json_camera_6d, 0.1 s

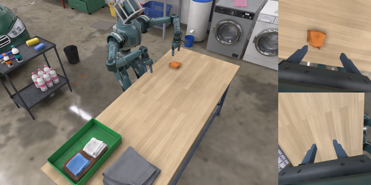R 87 -193 1847, 25 80 55, -75 -19 63, 51. L 366 -401 2043, 4 73 69, -61 56 -56, 101. Base. Camera 1350, -4 -72 -69
{"right": {"position": [0.087, -0.193, 1.847], "rotation": [-0.610, 0.568, -0.553, -0.752, -0.194, 0.630], "gripper": 0.051}, "left": {"position": [0.366, -0.401, 2.043], "rotation": [0.793, 0.393, -0.465, -0.608, 0.564, -0.559], "gripper": 0.101}, "base": [0.000, 0.000, 0.000]}

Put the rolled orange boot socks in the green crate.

{"right": {"position": [0.088, -0.194, 1.847], "rotation": [-0.610, 0.568, -0.553, -0.752, -0.195, 0.630], "gripper": 0.051}, "left": {"position": [0.365, -0.401, 2.043], "rotation": [0.793, 0.393, -0.465, -0.608, 0.564, -0.559], "gripper": 0.101}, "base": [0.000, 0.013, 0.000]}
